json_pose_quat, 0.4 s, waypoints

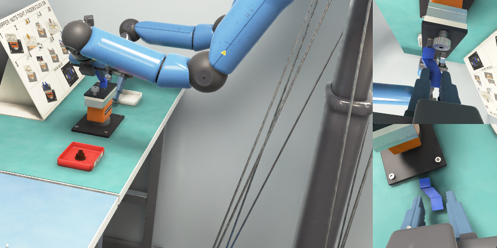R 574 -142 900, 10 57 -82, 99 -17 0, 34. L 559 35 1037, -1 -79 -62, 100 -1 -1, 17. Base. Camera 120 1462 1541, 11 -91 -39, -98 -17 12
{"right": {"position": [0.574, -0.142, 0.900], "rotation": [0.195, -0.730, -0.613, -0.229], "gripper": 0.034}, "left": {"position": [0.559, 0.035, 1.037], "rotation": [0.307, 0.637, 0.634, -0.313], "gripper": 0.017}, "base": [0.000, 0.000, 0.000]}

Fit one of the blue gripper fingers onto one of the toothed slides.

{"right": {"position": [0.574, -0.142, 0.888], "rotation": [0.194, -0.731, -0.613, -0.229]}, "left": {"position": [0.559, 0.034, 1.035], "gripper": 0.000}}
